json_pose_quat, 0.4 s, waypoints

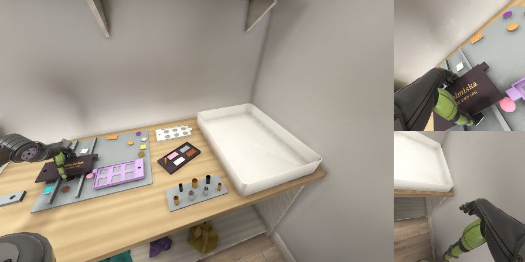R 377 -302 243, 0 0 -100, 100 0 0, 96, tips 15 -12 123, 21 106 124, 4 106 125, -13 107 122, -28 104 102. L 292 675 42, -1 0 -100, -77 -64 1, 91, tips 15 6 125, 21 -100 125, 4 -100 125, -13 -100 121, -28 -96 107. Base. Camera 99 35 546, 73 31 -61, 39 -92 0
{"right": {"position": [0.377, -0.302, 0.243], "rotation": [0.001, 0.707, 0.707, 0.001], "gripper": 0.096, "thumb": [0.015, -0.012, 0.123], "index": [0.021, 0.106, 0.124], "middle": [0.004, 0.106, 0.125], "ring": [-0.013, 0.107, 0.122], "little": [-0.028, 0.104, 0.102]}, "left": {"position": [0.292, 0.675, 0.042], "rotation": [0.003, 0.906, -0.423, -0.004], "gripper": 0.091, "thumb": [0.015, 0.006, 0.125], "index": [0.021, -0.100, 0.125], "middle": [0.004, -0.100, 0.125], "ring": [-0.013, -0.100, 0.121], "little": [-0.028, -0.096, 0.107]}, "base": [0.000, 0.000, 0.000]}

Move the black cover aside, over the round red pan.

{"right": {"rotation": [0.000, 0.707, 0.707, -0.001]}, "left": {"position": [0.291, 0.672, 0.036], "rotation": [0.009, 0.905, -0.426, -0.011], "gripper": 0.076, "thumb": [0.015, -0.033, 0.125], "index": [0.020, -0.079, 0.128], "middle": [0.004, -0.089, 0.125], "ring": [-0.013, -0.095, 0.122], "little": [-0.028, -0.097, 0.106]}}
